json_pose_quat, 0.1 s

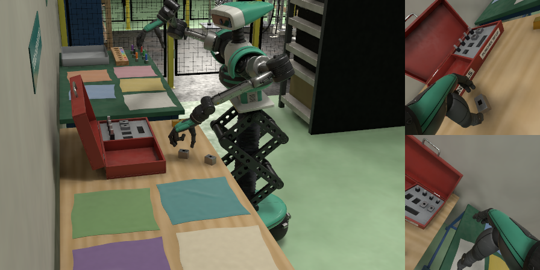R 480 -50 375, 0 0 -100, 100 0 0, 96, tips 15 -12 123, 21 106 124, 4 106 125, -13 107 122, -28 104 102. L 395 432 65, 0 0 -100, -91 40 0, 59, tips 15 -10 124, 24 -84 126, 6 -84 126, -10 -40 66, -21 -39 60. Base. Camera 697 2283 951, -19 -89 -41, -98 19 2
{"right": {"position": [0.480, -0.050, 0.375], "rotation": [0.000, -0.707, -0.707, 0.000], "gripper": 0.096, "thumb": [0.015, -0.012, 0.123], "index": [0.021, 0.106, 0.124], "middle": [0.004, 0.106, 0.125], "ring": [-0.013, 0.107, 0.122], "little": [-0.028, 0.104, 0.102]}, "left": {"position": [0.395, 0.432, 0.065], "rotation": [0.001, 0.545, -0.838, 0.002], "gripper": 0.059, "thumb": [0.015, -0.010, 0.124], "index": [0.024, -0.084, 0.126], "middle": [0.006, -0.084, 0.126], "ring": [-0.010, -0.040, 0.066], "little": [-0.021, -0.039, 0.060]}, "base": [0.000, 0.000, 0.000]}

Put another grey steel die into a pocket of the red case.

{"left": {"position": [0.395, 0.432, 0.056], "rotation": [0.001, 0.545, -0.838, 0.001], "gripper": 0.060, "thumb": [0.015, -0.009, 0.124], "middle": [0.006, -0.085, 0.126]}}
